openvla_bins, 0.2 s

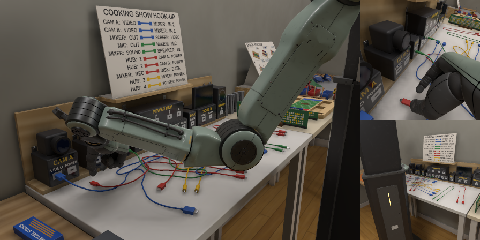R -232 138 849, -36 80 47, 54 -23 81, 6, tips 20 38 148, 21 74 150, 8 52 89, -13 48 80. Base. Camera 426, -1 -96 -27

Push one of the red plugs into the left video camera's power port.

127 129 129 128 130 128 21 128 128 128 128 128 128 128 128 128 128 128 128 128 128 128
